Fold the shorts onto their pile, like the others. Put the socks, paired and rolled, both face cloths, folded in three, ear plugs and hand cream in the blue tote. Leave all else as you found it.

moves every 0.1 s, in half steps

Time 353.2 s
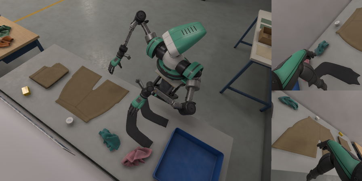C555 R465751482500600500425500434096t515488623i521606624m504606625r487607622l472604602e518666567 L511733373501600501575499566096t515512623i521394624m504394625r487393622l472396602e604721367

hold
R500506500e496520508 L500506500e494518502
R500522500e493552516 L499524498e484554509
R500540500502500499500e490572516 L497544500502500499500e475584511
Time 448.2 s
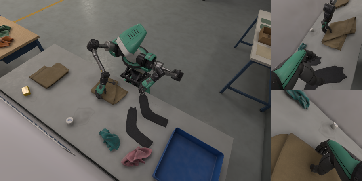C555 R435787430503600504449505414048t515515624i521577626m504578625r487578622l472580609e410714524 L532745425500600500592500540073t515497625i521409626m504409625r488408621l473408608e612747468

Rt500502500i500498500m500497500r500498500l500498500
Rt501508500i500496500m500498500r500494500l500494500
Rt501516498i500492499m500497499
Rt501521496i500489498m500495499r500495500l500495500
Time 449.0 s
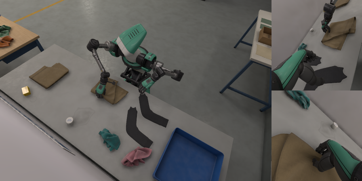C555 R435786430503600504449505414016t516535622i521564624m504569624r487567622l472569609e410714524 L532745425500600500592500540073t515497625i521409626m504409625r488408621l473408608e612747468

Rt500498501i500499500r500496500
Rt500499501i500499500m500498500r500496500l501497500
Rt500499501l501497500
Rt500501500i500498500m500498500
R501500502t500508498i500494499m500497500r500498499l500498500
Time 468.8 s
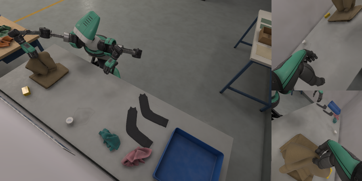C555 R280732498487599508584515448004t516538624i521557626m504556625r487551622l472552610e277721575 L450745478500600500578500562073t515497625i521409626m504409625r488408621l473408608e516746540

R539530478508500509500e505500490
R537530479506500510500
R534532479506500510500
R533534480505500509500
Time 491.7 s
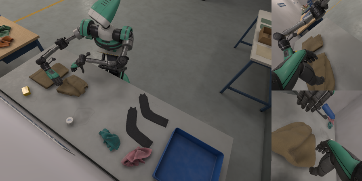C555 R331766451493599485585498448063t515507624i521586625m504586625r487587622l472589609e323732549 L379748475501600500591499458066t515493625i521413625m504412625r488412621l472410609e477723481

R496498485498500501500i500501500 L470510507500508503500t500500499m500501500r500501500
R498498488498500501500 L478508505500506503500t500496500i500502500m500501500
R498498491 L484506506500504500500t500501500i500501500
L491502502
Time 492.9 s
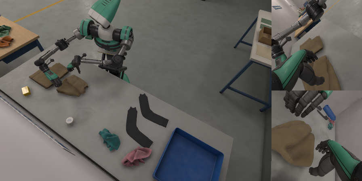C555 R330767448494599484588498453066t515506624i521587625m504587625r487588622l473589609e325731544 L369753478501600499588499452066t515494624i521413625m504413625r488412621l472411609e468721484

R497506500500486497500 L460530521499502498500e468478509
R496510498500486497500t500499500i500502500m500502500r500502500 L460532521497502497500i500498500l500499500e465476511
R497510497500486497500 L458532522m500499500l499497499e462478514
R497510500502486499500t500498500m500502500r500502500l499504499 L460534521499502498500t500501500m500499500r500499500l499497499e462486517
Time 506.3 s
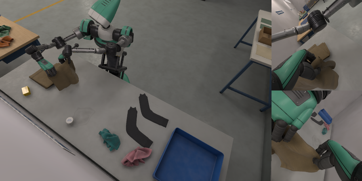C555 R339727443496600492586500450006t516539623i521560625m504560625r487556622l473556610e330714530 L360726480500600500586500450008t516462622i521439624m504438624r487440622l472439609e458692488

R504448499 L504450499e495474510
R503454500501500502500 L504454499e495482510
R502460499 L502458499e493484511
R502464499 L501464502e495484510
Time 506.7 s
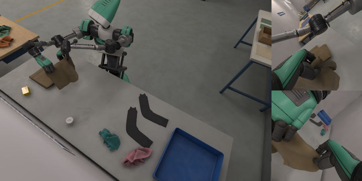C555 R339717443495600493586500450006t516539623i521560625m504560625r487556622l473556610e332707527 L361717479500600500586500450008t516462622i521439624m504438624r487440622l472439609e457687490

R501474502 L501474502e495488510
R501480502 L501480502
R501490502 L501488502
hold
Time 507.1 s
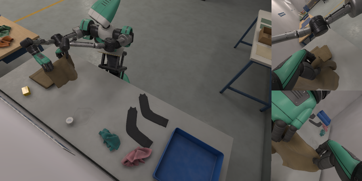C555 R339713443495600493586500450006t516539623i521560625m504560625r487556622l473556610e333705526 L361712479500600500586500450008t516462622i521439624m504438624r487440622l472439609e456685491

L502498499
hold
hold
hold
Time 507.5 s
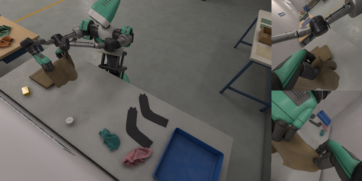C555 R339713443495600493586500450006t516539623i521560625m504560625r487556622l473556610e333705526 L361712479500600500586500450008t516462622i521439624m504438624r487440622l472439609e456685491

hold
hold
hold
hold
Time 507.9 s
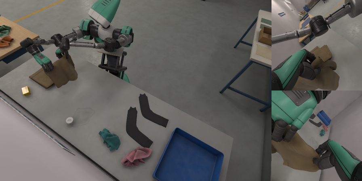C555 R339713443495600493586500450006t516539623i521560625m504560625r487556622l473556610e333705526 L361712479500600500586500450008t516462622i521439624m504438624r487440622l472439609e456685491

hold
hold
B500499500
B499495500
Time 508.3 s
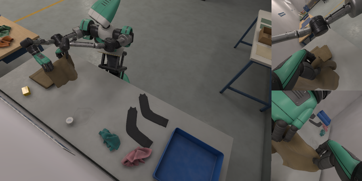C555 R339713443495600493586500450006t516539623i521560625m504560625r487556622l473556610e333705526 L361712479500600500586500450008t516462622i521439624m504438624r487440622l472439609e456685492

R500498500 B496488500
B494480499
B493474499
B491468499
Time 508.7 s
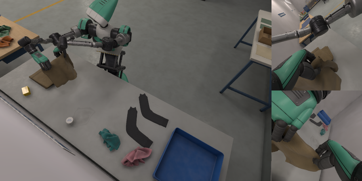C555 R333713447495600493586501449006t516539623i521560625m504560625r487556622l473556610e326704530 L354712483500600500586500449008t516462622i521439624m504438624r487440622l472439609e449685495

B489463499
B489459499
B488455498
B487452498
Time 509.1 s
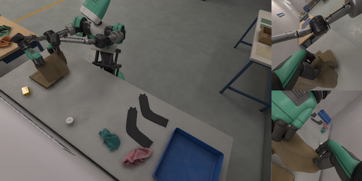C555 R316713456495600493586500449006t516539623i521560625m504560625r487556622l473556610e310705539 L338712492500600500586500449008t516462622i521439624m504438624r487440622l472439609e432685504

B486451499
B486451498
B486451498
B487452499
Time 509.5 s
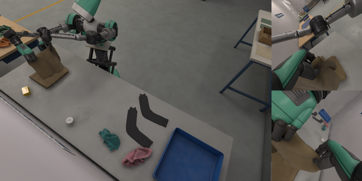C555 R296713468495600493586500449006t516539623i521560625m504560625r487556622l473556610e291705551 L318712504500600500586500449008t516462622i521439624m504438624r487440622l472439609e413685515

B487455499
B488459498
L503498500 B490464498
R506496500 B492469499
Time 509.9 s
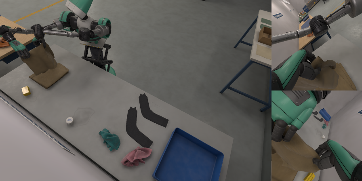C555 R279713478496600493586500448006t516539623i521560625m504560625r487556622l473556610e274705560 L301712514500600500586500448008t516462622i521439624m504438624r487440622l472439609e396685524

B493475500
B494481500
B496488499
hold
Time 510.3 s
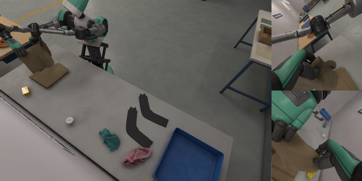C555 R271713482496600493585500448006t516539623i521560625m504560625r487556622l473556610e266705565 L293713518501600500585500448008t516462622i521439624m504438624r487440622l472439609e388685529

hold
hold
hold
hold
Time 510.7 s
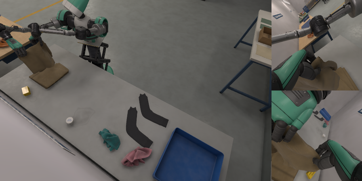C555 R272713482495600493585500448006t516539623i521560625m504560625r487556622l473556610e266705565 L293712518500600500585500448008t516462622i521439624m504438624r487440622l472439609e388685529

hold
hold
hold
hold
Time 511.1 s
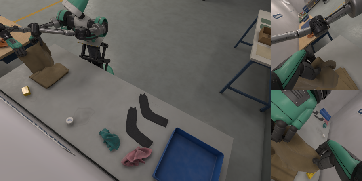C555 R271713482495600493585500448006t516539623i521560625m504560625r487556622l473556610e266705565 L293712518500600500585500448008t516462622i521439624m504438624r487440622l472439609e388685529

hold
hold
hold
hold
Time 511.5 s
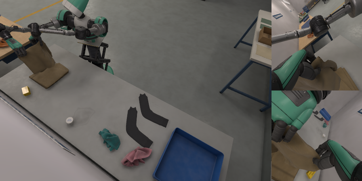C555 R271713482495600493585500448006t516539623i521560625m504560625r487556622l473556610e266705565 L293713518500600500585500448008t516462622i521439624m504438624r487440622l472439609e388685529

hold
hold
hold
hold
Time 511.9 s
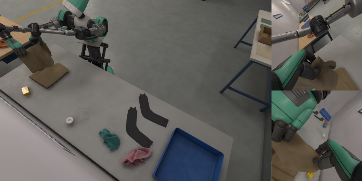C555 R271713482495600493585500448006t516539623i521560625m504560625r487556622l473556610e266705565 L293712518500600500585500448008t516462622i521439624m504438624r487440622l472439609e388685529

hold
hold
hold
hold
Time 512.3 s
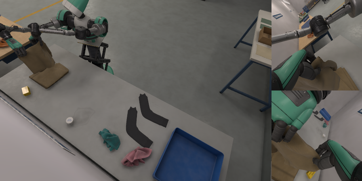C555 R271713482495600493585500448006t516539623i521560625m504560625r487556622l473556610e266705565 L293712518500600500585500448008t516462622i521439624m504438624r487440622l472439609e388685529

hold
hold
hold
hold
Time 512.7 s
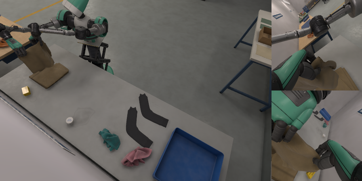C555 R271713482495600493585500448006t516539623i521560625m504560625r487556622l473556610e266705565 L293712518500600500585500448008t516462622i521439624m504438624r487440622l472439609e388685529

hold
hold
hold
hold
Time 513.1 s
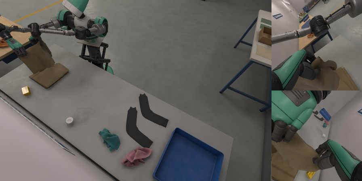C555 R271713482495600493585500448006t516539623i521560625m504560625r487556622l473556610e266705565 L293712518500600500585500448008t516462622i521439624m504438624r487440622l472439609e388685529

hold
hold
R487500506498500501500 L490500506503500503500
R474502509494500502500 L476504512504500507500e489498509
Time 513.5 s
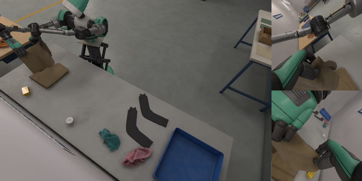C555 R270713483495600492585500448006t516539623i521560625m504560625r487556622l473556610e266705566 L292713518499600501586501448008t516462622i521439624m504438624r487440622l472439609e388685529

R463506512494502502500 L467506517506502510500e486504509
R458508515494502502500 L464508517507502512500t500490497e484512509
R459510514493502504500 L466510516507502512500
R463510512493502504500 L469512516505502512500r500501500
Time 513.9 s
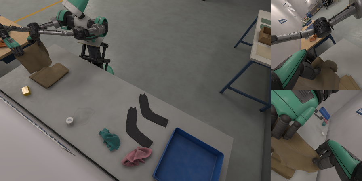C555 R262715485493599488585500447006t516539623i521560625m504560625r487556622l473556610e262707570 L285715522491599506584511447008t516461622i521439624m504438624r487440622l472439609e384687531

R472514510495500504500 L476514512505500512500t501489496i500507498m501503499r500502500l500501500
R481514505 L485516507505500509500m501503500
R491516502498500501500 L495516504
R500518500 L501520502503500503500
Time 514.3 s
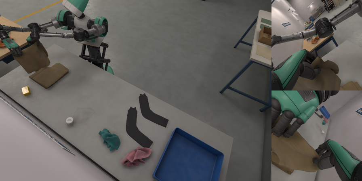C555 R257718486491599485585500447006t517539623i521560625m504560625r487556622l473556610e260709573 L281718524486599509583517447007t516461623i521439625m505439625r487441622l472440609e383691530

R503522500 L504522499501500504500
R504524499 L504526499501500504500
R505528496 L506528498
R506528495 L507528496503500503500
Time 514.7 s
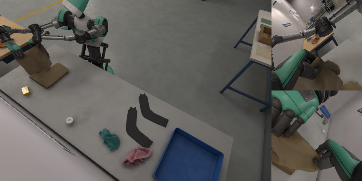C555 R258724486491598485585500447006t517539623i521560625m504560625r487556622l473556610e260712574 L281724523483598510583520448007t516461623i521439625m505439625r487441622l472440609e386695528

R509530495 L512530495
R515530493501500502500 L516532494503500503500e524516482
R521532488503502503500 L522532489504500505500e530518480
R528534484504502505500 L528534487502500506500e536524478
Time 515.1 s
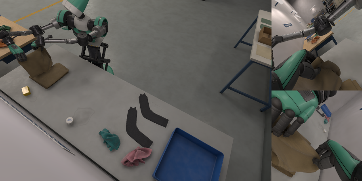C555 R260731484490599486585501447006t517539623i521560625m504560625r487556622l473556610e260716574 L284731522481597512582523448007t516461623i521439625m505439625r487441622l472440609e392699524

R534534482502500506500 L534536482502500506500e540526476
R537536479504500507500 L539536481504502505500e540530479
R539538478504500507500 L537538479504502505500t500489496e538538483
R538536476504500507500 L537536479504500505500
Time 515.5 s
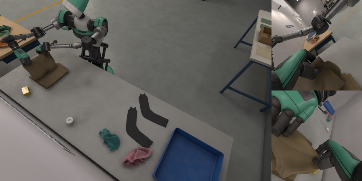C555 R268739480485598489584507447006t517539623i521560625m504560624r487556622l473556610e262719572 L291739517477596515581527448007t516461623i521439625m505439625r487441622l472440609e400706519

R537538479505500506500 L539538481504500505500
R536536480504500507500 L537538482504500505500l500501500
R533536480502500506500 L534538482503500503500i500508498
R533536480502500506500 L534538482503500503500
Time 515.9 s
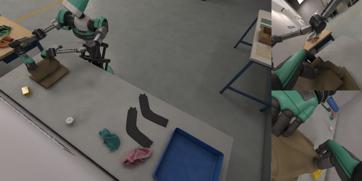C555 R276747476480598492584513447006t517539623i521560625m504560624r487556622l473556610e266722568 L299748513473595517580532449007t516461622i521439625m505439625r487441622l472441609e409713517

R531538481502500506500 L534538482504500505500
R534538482504500505500 L534538482504502505500t500488496m500503499r501502499
R533538480504500505500 L534538482502502506500
R534538479502500506500 L534538482502500506500e528522500
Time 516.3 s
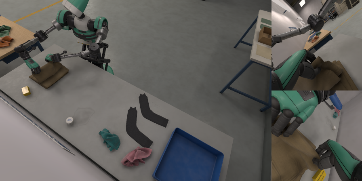C555 R282756472476597495583518448006t517539623i521559625m504560624r487556622l473556610e271724564 L306756509470593519579536450007t516461623i521439625m504439625r488442622l472441609e415720517

R531536481502500506500 L533538483503500503500
R530534483502500506500m500497499 L531536484503500503500m500504499
R528532484502500506500 L528534487504500505500l500501500
R525530487502500506500 L525532487i499509498r500502500
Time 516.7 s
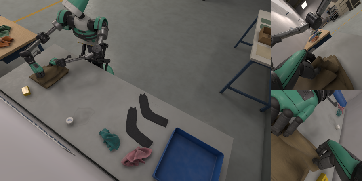C555 R289764468472596497583523448006t517539623i521559625m504559624r487556622l473556610e276725560 L313764505466592521578540451007t516461623i521439625m504439625r488442622l472441609e420725517

R522528486502500506500 L524530488503500503500i499509497
R521528488504500505500 L522528489503500503500
R521528488504500505500t500514495 L521528490503500503500t501487496i500510497
R519528489501500504500 L518528490501500504500i500509497
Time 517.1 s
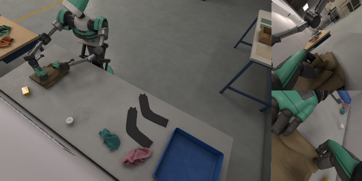C555 R294770465468595500582527449006t517539623i521559625m504559624r487556622l473556610e281726557 L317770503464590523577543452007t516461623i521439625m504440625r488443622l472442609e423729519

R518526490501500504500 L518528490503500503500
R516522491501500504500 L516524491503500503500t500487495i500510497m500504498r500502499l500501500
R512516493501500504500i500490497 L513518494
R507512496 L510514497
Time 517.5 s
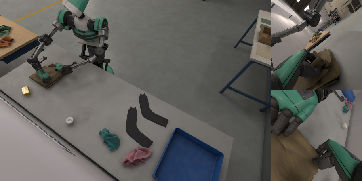C555 R297775463465594501581530449005t517539623i521559625m504559624r487556622l473556610e285727555 L320775501462589524575545452007t516461623i521438626m504440625r487443622l472442609e424733520

R503506497r500498500 Lr500502500
Rm500496499
L500504500
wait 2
Rt500515495
Rt500514495
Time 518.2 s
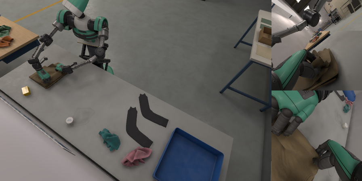C555 R297776463465594501581530449005t517538624i521559626m504559625r487555622l473556610e285727554 L321776500461589524575545452007t516461623i521438626m504439625r487443622l472443609e424733520

Rt500513495i499491497
R502500499t499512496l500499500 L503504500500500500500
Rt499510497i499493498m500498499r500499499l499500500 Lt500490496i499509497m500504499r500501499l500499500
R503500497t499503499i500497499m500499500r500502499l500503500 L504504499t499498499i499505499m500502500r500498499l500496500
R503500497t498494500i500503499m500503500r500507500l499508500 Lt499506501i500500499m500499501r500495499l500494500
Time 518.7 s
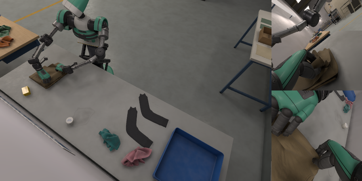C555 R298776463465594501581530449007t517537624i521559626m504559625r487557622l472558610e286727554 L321776500461589524575546452009t516463624i521438626m504439625r487441622l472440609e425733520

R505500496t498496500i500500499m500501500r501505500l500506500 L506502498t499506501i501500500
R505500496t498491500i500506500m500506500r501508500l500508500 L506502498t499509501i500496500m500495500r501493500l500493500
R506500498t498494500i500503500m500502500r500503500l500503500 L505500496t499505500i500499500m500498499r500497500l500498500
R506500498t498490500i500507500m500507500r500507500l500507500 L503500497t500508500i500493500m500494499r500494500l500494500
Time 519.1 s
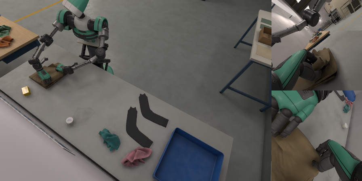C555 R299776462465594501581531449020t515529624i521564625m504564625r488564622l472566610e286726553 L322776500461589524575546452021t515471625i521436625m504435625r487435621l472434610e425734520

R506498498t500497500i500502500m500502500r500502500l500502500 L503498497t500502500i500498500m500498500r500499500l500499500e502492496
R506498498t500495500i500506500m500506500r500506500l500507500 L506498498t500507500i500494500m500493500r500495500l500494500
R506498498t501499500i500502500m500503500r500503500l500503500 L506498498t500501500i500499500m500496500r500498500l500498500
R505498496t500495500i500506500m500506500r500506500l500507499 L506498498t500505500i500494500m500492500r500494500l500493500
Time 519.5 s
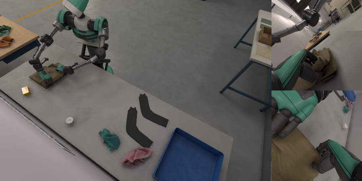C555 R300776461465594501581531449030t515524624i521569625m504569625r488570622l472572610e288726553 L323776499461589524575545452032t515476625i521431625m504428625r487431621l473429610e426733520

R506498498t500498500i500502500m500502500r500502500l500502499 L506498498t500501500i500499500m500499500r500498500l500498500
R506498498t500494500i500506500m500506500r500506500l500506500 L506498498t500506500i500494500m500496500r500494500l500493500
R506498498t500498500i500502500m500502500r500502500l500502500 L505498496t500501500i500499500m500501500r500498500l500498500
R506492498t500494500i500505500m500506500r500506500l500505500 L505492496t500506500i500494500m500496500r500494500l500494500
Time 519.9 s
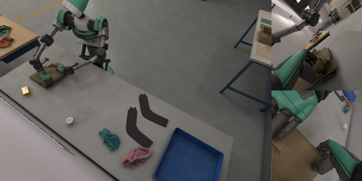C555 R301775461465594501581531449040t515519624i521574625m504574625r488575622l472577609e289726552 L325776498461589524575545452039t515480625i521426626m504425625r487425621l473423610e427732520

R506484498t500498500i500502500m500502500r500502500l500501500 L506484498t500501500i500499500m500500501r500499500l500499500
R506472498t500495500i500505500m500505500r500505500l500505500 L509472498t500506500i500495500m500495500r500495500l500495499
R506460498t500498500i500502500m500501500r500501500l500502500e501476492 L509460498t500501500i500499500m500499500r500499500l500500499
R509452498t500495500i500505500m501504500r500504500l500505500e498470491 L507452499t500505500i500495500m500495500r500495500l500495500
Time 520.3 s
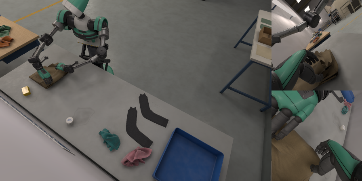C555 R303769460465594501581531449048t515515624i521579625m504579625r487579622l472581609e289723551 L326769497461589524575545452047t515484625i521422626m504422625r487422621l473420609e429730519

R509448498t500498500i500501500m501501500r500501500l500501500e501472492 L507448499t500501500i500499500m500499500r500499500l500499500
R506448498t501495500i500504500m500505500r500505500l500503500 L506448498t500505500i500495500m500495500r500495500l500497500
R506450498t501499500i500501500m500501500r500502500l500501500 L506450498t500501500i500499500m500499500r500499500l500499500
R506458498t500495500i500505500m500505500r500505500l501502500 L506458498t500505500i500495500m500495500r500495500l500496500
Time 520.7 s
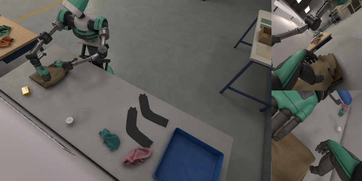C555 R304758459465594501581530449056t515511624i521582625m504582625r487583622l472585609e289717550 L328758497461589524575545452055t514488625i521418626m504418625r487418621l473416609e431726518

R504468499 L504468499
R503480500t500497500l500502500 L501482502e502486496
Ll500498500
Rl500502500
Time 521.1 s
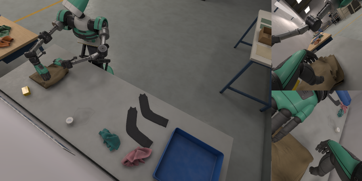C555 R304755459465594501581530449062t515508624i521586625m504586625r487586622l473587609e290715549 L328755497462589524575545452061t514491625i521415626m504415625r487414621l473412609e432723517

hold
Rt500502500i500498500m500498500r500499500l500499500 Lt501499500i500501500m500502500r500502500l500502500
R494502505502500499500t500504500m500499500r500498500l500498500 L494502502499500498500t501497500m500501500
R486504512502500496500t500502500r500499500l500499500 L487504506496500495500t501500500m500501500r500501500l500501500
R476506518501502492500t500502500i500499500r500496500l500497500 L478506511496500493500t500501500r500503500l500503500
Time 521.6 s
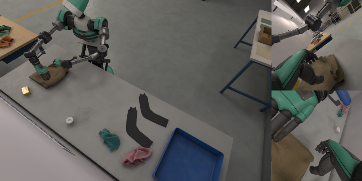C555 R303755460466594502581530449058t515511624i521584625m504585625r487585622l473586609e289716550 L327756497463590523576544452059t515490625i521416626m504416625r487416621l473414609e431723517

R471508522499502490500t500507500i500496500m500498500r500495500l500495500 L472506513495500491500t500496500i500502500m500502500r500505500l500505500
R467510526499500490500t500504500m500496500r500497500l500497500 L468508514494500490500t500500499i500501500m500501500r500501500l500501500
R465510527501500489500t500504500i500495500m500495500r500496500l500497500 L463510515492500491500t500496500i500505500m500505500r500505500l500504500
R462512529502502487500t500502500i500496500m500495500r500496500l500497500 L463512515493500488500t500496500m500505500r500505500l500505500
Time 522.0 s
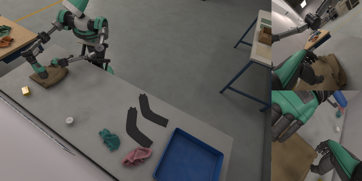C555 R297757465474597502583523449050t515515624i521580625m504581625r487580622l473582609e281720555 L320758500470593519579536450056t515489624i521418626m504418626r487420621l473418609e425721516

R460512531502502487500t500504500i500495500m500495500r500495500l500496500 L462510517493500488500t500495500i500505500m500505500l500504500
R460512531501502486500i500496500m500495500r500496500l500496500 L460510518491500489500t500496500i500505500m500505500r500505500l500504500e462480498
R460512531501500486500t500502500i500499500m500499500r500496500l499496500 L460512518491500489500t500496500i500505500m500505500r500505500l500505500
R462512529501500489500t500499500m500499500r500498500l499500500 L463510515493500488500t500496500i500506500m500505500r500505500
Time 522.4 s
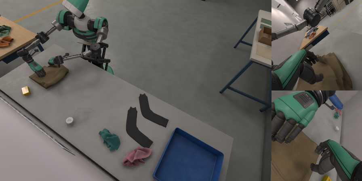C555 R288760472484599503584515448042t515519624i521575625m504576625r488575622l473576609e274725561 L312761504478597514581526448043t515483624i521425626m504425626r487427621l473424609e416718516

R465510527501502489500t500504500i500496500m500495500r500496500l500496500 L466510516493500488500t500494500i500506500m500505500r500504500l500505500
R468510524501502489500m500495500 L470510514492498491500i500506500m500506500r500504500l500504500
R471510522501500492500i500496500m500495500r500496500l500495500 L472508513494500492500t500496500i500506500m500506500r500504500l500505500
R479506518501500492500t500504500i500496500m500495500r500497500l500496500 L479506510495500494500t500496500i500505500m500505500r500504500l500504500
